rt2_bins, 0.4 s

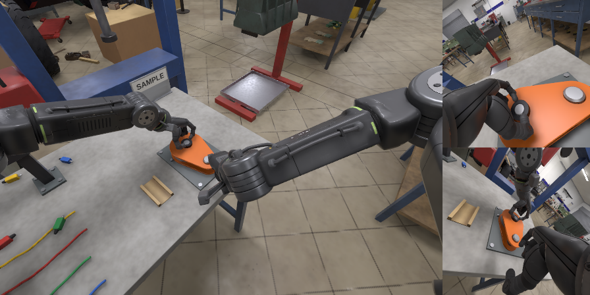R 426 9 946, 9 3 -100, 92 37 9, 30, tips 13 10 91, 13 69 91, 5 36 63, -9 34 55, -18 33 50. L 585 114 909, -16 -16 -97, -89 45 7, 18, tips 21 -17 91, 19 -58 92, 6 -37 53, -9 -36 47, -19 -36 43. Base. Head 0 49. Camera 132 0 1402, 66 0 -75, 0 -100 0

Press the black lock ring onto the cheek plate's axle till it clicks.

0 128 128 128 128 128 128 160 128 128 128 128 128 128 128 128 128 128 128 128 128 128 128 128 128 128 128 128 128 243 128 128 128 128 128 128 128 128 128 128 128 128 128 128 128 128 128 128 128 128
